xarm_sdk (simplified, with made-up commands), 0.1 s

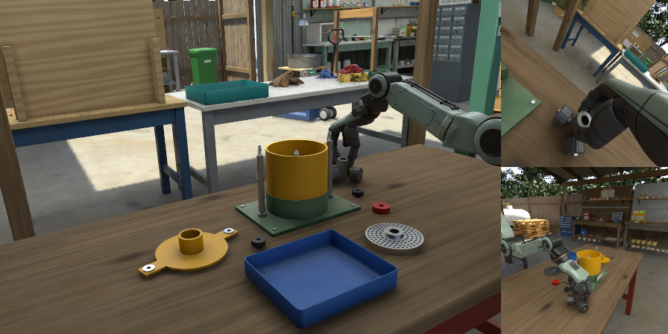R 751 -240 68, 0 0 -100, 96 -28 0, 30, tips 19 31 148, 31 80 150, 8 80 150, -14 51 67. Camera 217 865 459, 60 -74 -32, -79 -62 -4
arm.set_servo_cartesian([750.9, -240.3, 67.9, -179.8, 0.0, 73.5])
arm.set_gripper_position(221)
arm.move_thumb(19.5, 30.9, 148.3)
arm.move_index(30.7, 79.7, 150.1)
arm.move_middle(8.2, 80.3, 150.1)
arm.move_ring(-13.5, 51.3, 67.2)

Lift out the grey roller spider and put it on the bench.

arm.set_servo_cartesian([749.9, -239.5, 69.7, -180.0, 0.0, 73.5])
arm.set_gripper_position(109)
arm.move_thumb(21.8, 68.8, 134.3)
arm.move_index(27.8, 60.0, 143.7)
arm.move_middle(7.5, 60.5, 141.2)
arm.move_ring(-13.5, 51.4, 67.2)
